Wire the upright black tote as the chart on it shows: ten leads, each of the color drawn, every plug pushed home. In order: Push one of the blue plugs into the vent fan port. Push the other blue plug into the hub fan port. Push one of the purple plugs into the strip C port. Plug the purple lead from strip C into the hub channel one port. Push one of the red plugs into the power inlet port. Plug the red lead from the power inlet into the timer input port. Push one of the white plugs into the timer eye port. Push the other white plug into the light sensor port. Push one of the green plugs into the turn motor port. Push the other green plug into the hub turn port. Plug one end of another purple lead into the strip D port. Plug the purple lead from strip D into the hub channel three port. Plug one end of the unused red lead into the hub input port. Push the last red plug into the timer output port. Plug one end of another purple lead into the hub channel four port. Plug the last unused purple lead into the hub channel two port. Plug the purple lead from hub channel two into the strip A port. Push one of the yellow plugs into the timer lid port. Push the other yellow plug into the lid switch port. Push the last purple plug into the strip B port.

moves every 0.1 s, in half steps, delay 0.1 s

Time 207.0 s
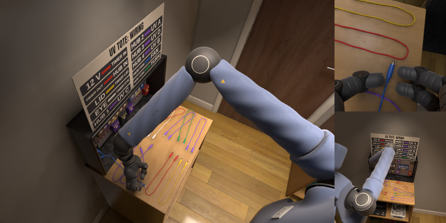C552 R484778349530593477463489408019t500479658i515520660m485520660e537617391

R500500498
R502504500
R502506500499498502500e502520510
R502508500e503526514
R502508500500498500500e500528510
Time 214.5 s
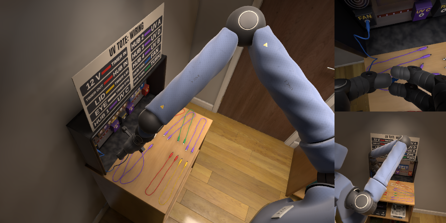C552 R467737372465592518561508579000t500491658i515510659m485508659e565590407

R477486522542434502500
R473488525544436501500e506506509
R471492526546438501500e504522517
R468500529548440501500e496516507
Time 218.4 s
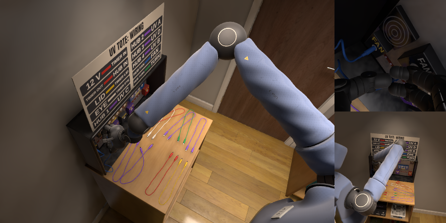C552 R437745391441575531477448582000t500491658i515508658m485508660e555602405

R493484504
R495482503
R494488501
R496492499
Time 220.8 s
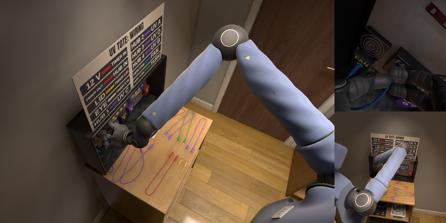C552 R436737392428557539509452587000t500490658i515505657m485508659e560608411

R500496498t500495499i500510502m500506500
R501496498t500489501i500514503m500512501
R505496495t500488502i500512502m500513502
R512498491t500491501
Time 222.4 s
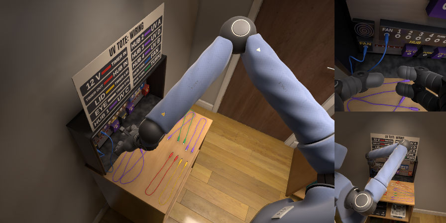C552 R462728381453577542557490582019t500478659i515520660m485520660e563601411

R531526507472572495500e468512479
R530532511476572496500e463496466
R530530513480572495500e462494464
R530532513486566493500e465500467
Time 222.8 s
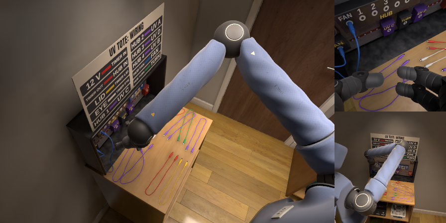C552 R470735384478588542590502544019t500478659i515520660m485520660e558602407

R530532513490558494500e470514479
R525528510495544495500e478512485
R520520507497530497500e481498482
R511510503500516498500e487490483
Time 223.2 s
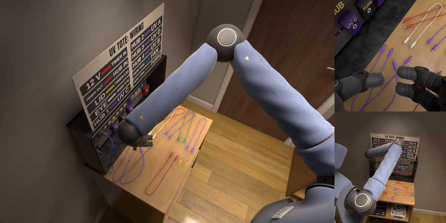C552 R477742387498592540600501503019t500478659i515520660m485520660e552603402

hold
hold
hold
R499516511500492498500
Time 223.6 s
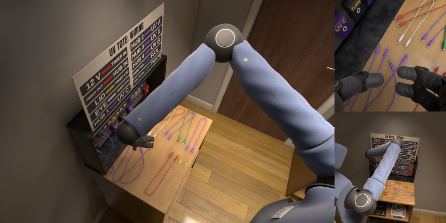C552 R478744387502592539600500496019t500478659i515520660m485520660e551601400

R495536522499482496500
R492556535498468492500
R488566542498456490500e514556538
R489574546498446490500e524580554
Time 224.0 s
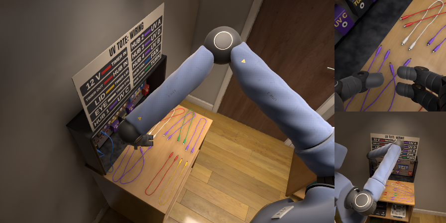C552 R477751392500592538600496509019t500478659i515520660m485520660e551605402

R490580550500442490500e535598566
R490580550500450494500e536604561
R491572546501464496500e533596550
R492556533501480498500e520574530
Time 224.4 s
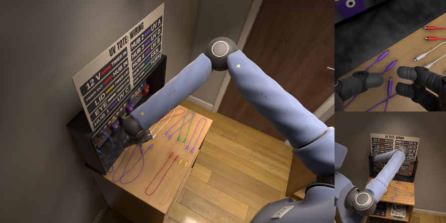C552 R474768403493593536589489545019t500478659i515520660m485520660e557623414

R493538522e505542511
R494518510e501520504
hold
hold
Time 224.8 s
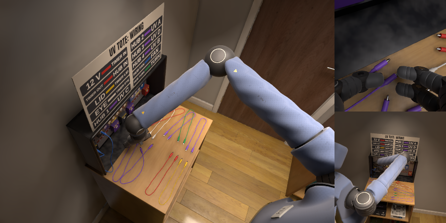C552 R473778409491593536584488553019t500478659i515520660m485520660e558633417

hold
hold
hold
hold
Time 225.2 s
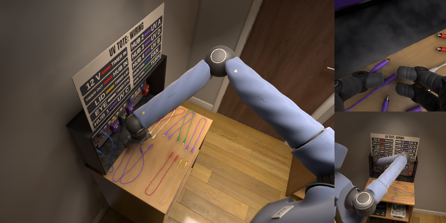C552 R473778409491593536584488553019t500478659i515520660m485520660e559633417

R501496496
hold
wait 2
R500500498500496500500
R500504498500492502500
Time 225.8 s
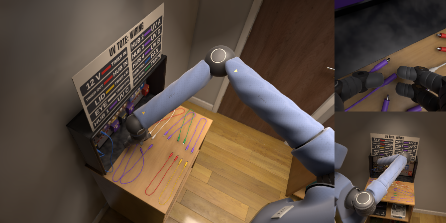C552 R473778409491593536584488553019t500478659i515520660m485520660e559633417

R500508498502488501500
R501508498
R500508498500496500500
R499508496
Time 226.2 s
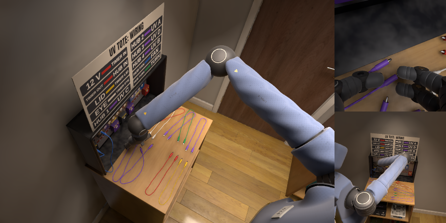C552 R473780409488593536581488558019t500478659i515520660m485520660e560633418

R499508496
R500506498
R500506498
R500508498
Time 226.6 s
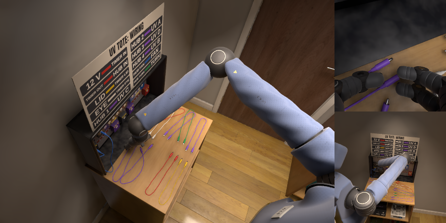C552 R473782409488593535580488559019t500478659i515520660m485520660e559635418

R501508496
R499496496m500500501
Rm500500502
hold
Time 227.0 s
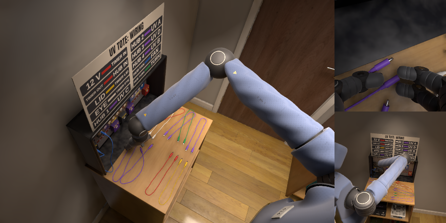C552 R473783409488593535580488559019t500478658i515520660m485520659e559636418

R501498498
hold
hold
Rt500505500i500495500m500495500
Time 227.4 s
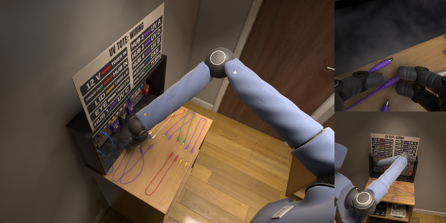C552 R473782409488593535580488559019t500478659i515520660m485520660e559636418

hold
hold
Rt500504500i500495500m500495500
Ri500495500
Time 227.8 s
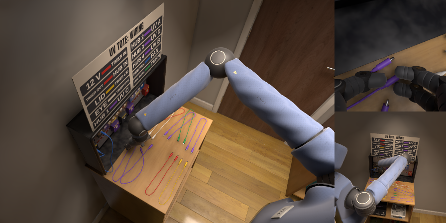C552 R473782409488593535580488559011t500483659i515516660m485516660e559636418

Rt500503500i500495500m500496501
Rt500498500i500495500m500496501
Ri500495500m500501501
Ri500495500
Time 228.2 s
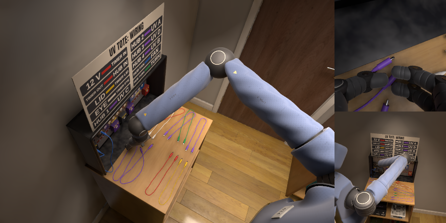C552 R473782409488593535580488559004t500485659i515510660m485512660e560636418

Ri500495500
Ri500495500
R501498496t500504499i500499499m500498500
Rt500507497i500498498m500495499
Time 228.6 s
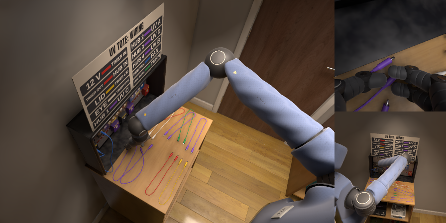C552 R473782409488593535580488559004t500483659i515505660m485513659e559636418

Rt500509496i500497497m500493498
hold
R500500498t500506497
Rt500504498
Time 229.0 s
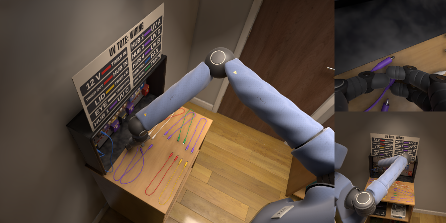C552 R473782409488593535580488559000t500488657i515502658m485511659e559636418

Rt500505498m500494498
Ri500498499
R501498498t500505497i500497499m500493497
R505490495t500505497
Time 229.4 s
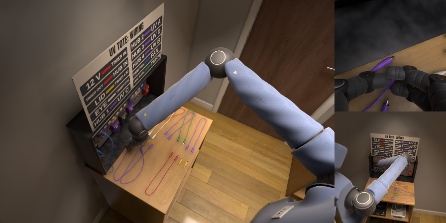C552 R473782409488593535580488559000t500488657i515502658m485511659e559636418

R515482492
R526476487t500503498i500499500m500495498
R537478483t500502499i500501501m500496499
R546486478
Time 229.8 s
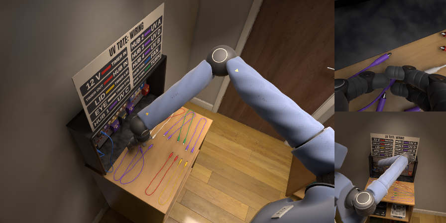C552 R476780408487593535580489559000t500488658i515501658m485511660e562633419

R551496475
R553500474
R552498477
R551498475
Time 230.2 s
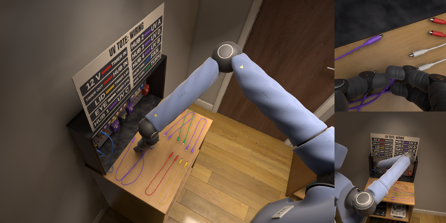C552 R487778403487593535580489559000t500488658i515502659m485511660e566631422

R551500475e515498509
R546506478
R536512481
R527514485e511528512
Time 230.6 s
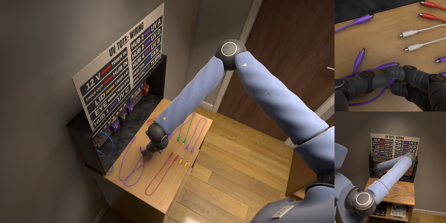C552 R498779398487593535580489559000t500488658i515502659m485511660e570630425

R518510491e514532513
R509506494
hold
R499496496
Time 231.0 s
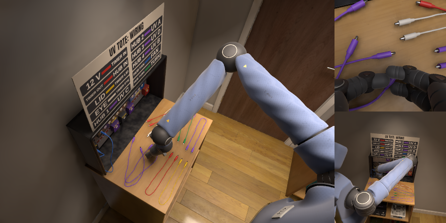C552 R502782397487593535580489558000t500488658i515502659m485511660e572635427

hold
Rt500502499m500497499
Rt500501500m500499500
Rt500499500i500501500m500501500
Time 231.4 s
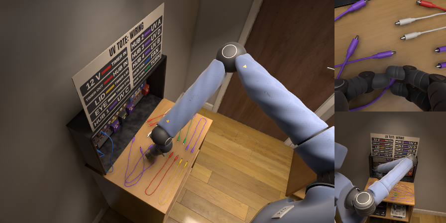C552 R502782396487593535580489559000t500488658i515502659m485511660e572635426

Rt500498500i500503500m500502500
Rt500496500i500504500m500504500
Rt500495500i500506500m500505500
Rt500491500i500515501m500509500
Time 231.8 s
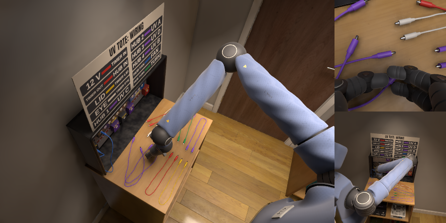C552 R502782397487593535580489558001t500485658i515505659m485513661e572635426

Rt500495500m500506499
hold
hold
hold
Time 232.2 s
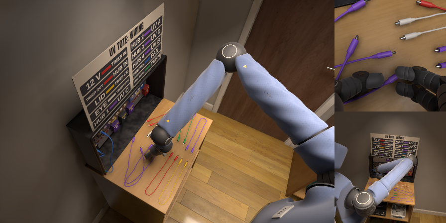C552 R502782396487593535580489559018t500479658i515518660m485520660e572635426

Ri500501500
hold
R500496498
R500494498
R500486498
R501482496500502500500
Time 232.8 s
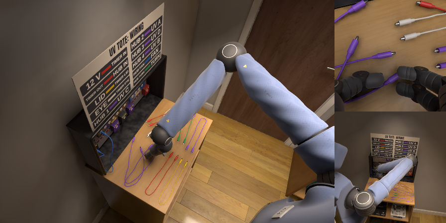C552 R502781397487593535580489559019t500479658i515520660m485520660e572634426

R500484492500512500500
R500490490500524500500
R498494490498542499500
R498496492498556499500
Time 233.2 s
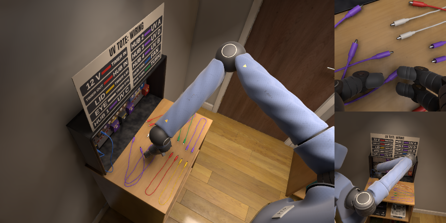C552 R502779396492593536587489548019t500479658i515520660m485520660e570633425

R497496495502564500500e456512472
R497496495504560499500e444484458
R497492488504540499500
R500490485502520500500
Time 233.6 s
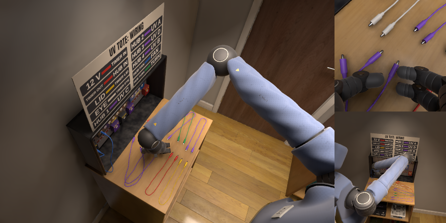C552 R502778395508593536599489507019t500479658i515520660m485520660e561634419

R501494489
Re492498494
hold
hold
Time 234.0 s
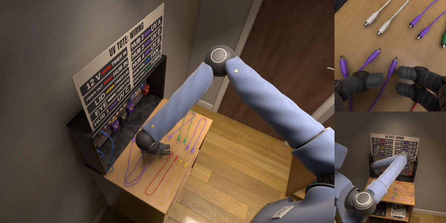C552 R502778393510593536599489502019t500479658i515520660m485520660e559632417

R501498498
R500500502500504500500
R501502506502506500500
R500502508501506498500
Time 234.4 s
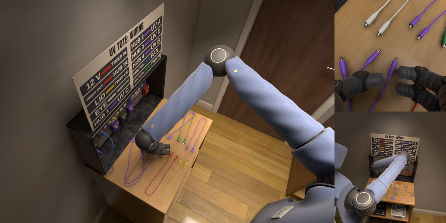C552 R502778394511593536599489500019t500479658i515520660m485520660e558632417

R500504508500506498500
R500504506500504500500
R500506502
R500506498
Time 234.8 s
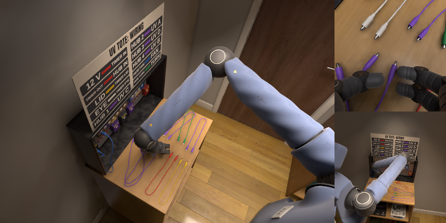C552 R502780396513593535599488497019t500479658i515520660m485520660e558634417

R500508498
R500508498
R501508498
R501506498
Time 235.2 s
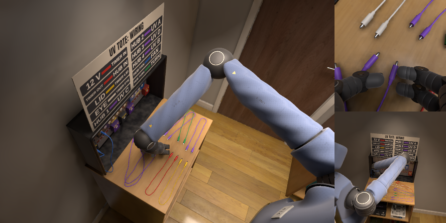C552 R502782396513593536599488497019t500479658i515520660m485520660e558635417

R501508498
R499506496
R499496496
Rm500499502
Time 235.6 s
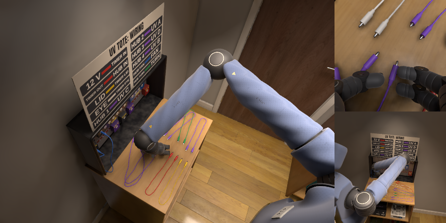C552 R502783396513593536599488497019t500479658i515520660m485521659e558636417

hold
hold
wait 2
Rt500505500i500495500m500495500
hold
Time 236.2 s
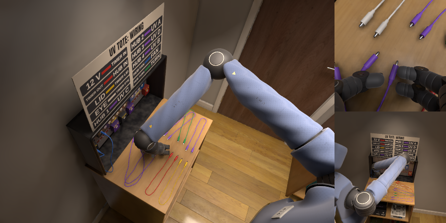C552 R502782396513593536599488497019t500479658i515520660m485520660e558636417

Ri500495500m500495500
Rt500503500i500495500m500495500
Rt500503500i500495500m500495500
Rt500503500i500495500
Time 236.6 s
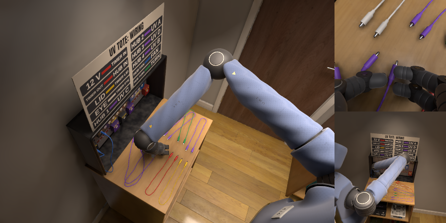C552 R502782396513593536599488497007t500484659i515513660m485514660e558636417

Rt500504500i500496500m500496500
Rt500504500i500496501m500496501
Rt500499500m500496501
Rt500500499i500501500m500501500
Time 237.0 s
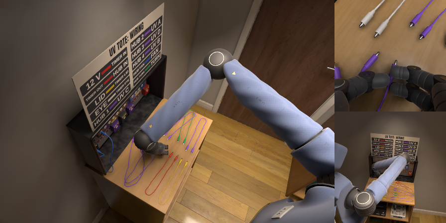C552 R502782396512593536599488497000t500488659i515508660m485510660e558636417

Rt500504497i500499498m500498498
Rt500509495i500495497m500494497
Rt500511494i500492496m500492496
Rt500509495i500495497m500492497
